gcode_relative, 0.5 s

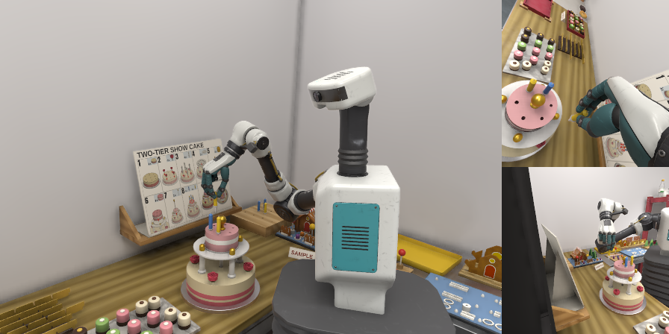R 430 -274 302, 1 0 -100, 82 57 1, 2, tips 15 37 124, 24 53 125, 6 55 125, -10 43 56, -22 42 51. Base. Camera 69 837 691, 21 -95 -25, -97 -23 4

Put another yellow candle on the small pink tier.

G91 G1 X-12.3 Y38.5 Z-12.5 A0.4 B-0.9 C8.5 S0.0
